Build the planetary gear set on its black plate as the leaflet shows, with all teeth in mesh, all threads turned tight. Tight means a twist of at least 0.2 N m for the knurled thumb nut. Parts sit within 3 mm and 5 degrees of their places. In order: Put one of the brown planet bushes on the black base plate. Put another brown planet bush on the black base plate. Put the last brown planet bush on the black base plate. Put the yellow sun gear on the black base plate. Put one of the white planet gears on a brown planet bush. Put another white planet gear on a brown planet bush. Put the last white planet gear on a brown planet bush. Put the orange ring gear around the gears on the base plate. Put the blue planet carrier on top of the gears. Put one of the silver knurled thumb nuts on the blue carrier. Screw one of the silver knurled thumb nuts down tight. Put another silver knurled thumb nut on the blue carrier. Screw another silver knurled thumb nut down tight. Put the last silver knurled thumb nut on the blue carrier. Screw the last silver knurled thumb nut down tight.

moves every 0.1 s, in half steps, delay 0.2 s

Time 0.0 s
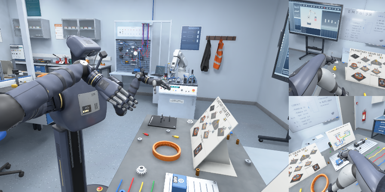C517 R485554422562565543554504416096t515488623i521606624m504606625r487607622l472604602e411544352 L537577557541560431409530472096t515512623i521394624m504394625r487393622l472396602e458627574

hold
L500488500
L500468500
L500446500
L500428500
L500418500
L499412498
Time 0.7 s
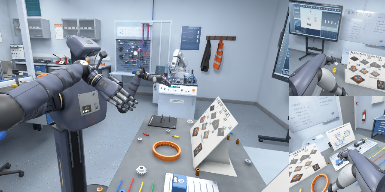C517 R485554422562565543554504416096t515488623i521606624m504606625r487607622l472604602e412544352 L537566557540560431409530472096t515512623i521394624m504394625r487393622l472396602e464619581

L499416498
L500428500
L500444500
L500460500
L500476500
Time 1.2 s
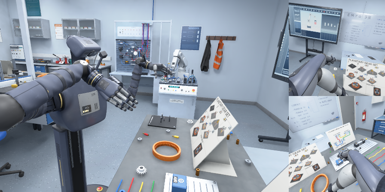C517 R485554422563565543554504416096t515488623i521606624m504606625r487607622l472604602e411544352 L537546557540560431409530473096t515512623i521394624m504394625r487393622l472396602e476602590

L500490500
hold
hold
B500500502
B500500512
B500500529
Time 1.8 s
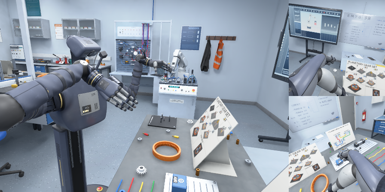C517 R485554422562565543554504416096t515488623i521606624m504606625r487607622l472604602e412544352 L537542557540560431409530472096t515512623i521394624m504394625r487393622l472396602e478600590

L497500503 B500500546
R501500504 B500500555
L499500504 B500500556
B500500548
B500500534
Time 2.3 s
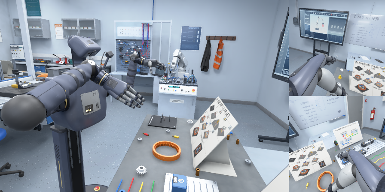C517 R493554435555565552566504425096t515488623i521606624m504606625r487607622l472604602e434544355 L525542576550560438414530459096t515512623i521394624m504394625r487393622l472396602e459600601

B500500515
R499500496 L502500495
L502500495
hold
hold
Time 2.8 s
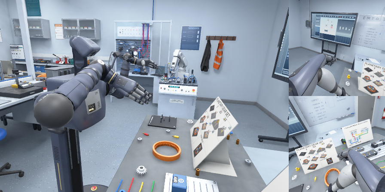C517 R497555442551565556572504431096t515488623i521606624m504606625r487607622l472604602e442544357 L517542585555560442417530452096t515512623i521394624m504394625r487393622l472396602e452600604

hold
Rm500499500
Ri498500500m500488501r500494501l500499500
Ri496500500m500457488r500467498l502482507
Ri495500500m502442464r502439474l505451500
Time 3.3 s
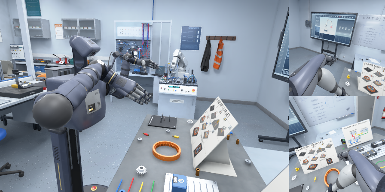C517 R497555442551565556572504430096t515488623i521606624m504603626r487605622l472604602e442544357 L517542585555560442417530452096t515512623i521394624m504394625r487393622l472396602e452600604

Rm502458455r502446453l507438474
Ri498500500m502482466r504471452l505458454
Rr502494474l503487462
Rm500498493r500499492l501500483
Rr500500495l501500494
